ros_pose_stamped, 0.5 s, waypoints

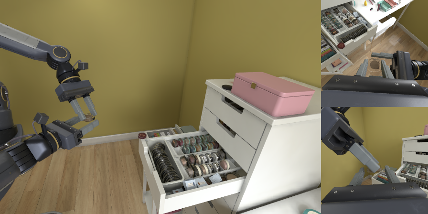R 449 -50 1057, 74 67 4, 67 -74 0, 60. L 451 -48 1079, 37 -53 -77, -74 -67 11, 37. Camera 507 -631 1393, 30 84 -45, 95 -31 7
right_pose: {position: {x: 0.4491, y: -0.0498, z: 1.0569}, orientation: {x: -0.648, y: -0.251, z: -0.672, w: 0.257}}
right_gripper: {position: 0.0604}
left_pose: {position: {x: 0.4510, y: -0.0480, z: 1.0787}, orientation: {x: 0.866, y: -0.364, z: 0.288, w: 0.184}}
left_gripper: {position: 0.0374}

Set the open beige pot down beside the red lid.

right_pose: {position: {x: 0.4351, y: -0.0680, z: 1.0564}, orientation: {x: -0.647, y: -0.250, z: -0.673, w: 0.258}}
right_gripper: {position: 0.0654}
left_pose: {position: {x: 0.4628, y: -0.0477, z: 1.0945}, orientation: {x: 0.867, y: -0.361, z: 0.291, w: 0.181}}
left_gripper: {position: 0.0000}
